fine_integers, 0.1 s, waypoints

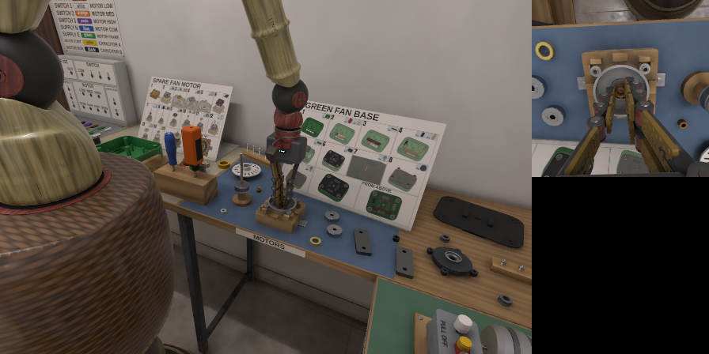R 382 -329 66, 0 0 -100, 11 99 0, 13. Base. Camera -242 -489 484, 83 28 -48, 33 -94 3
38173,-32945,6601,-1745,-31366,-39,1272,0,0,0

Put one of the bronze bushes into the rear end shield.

38166,-32938,6418,-1952,-31321,-76,758,70,-8,0
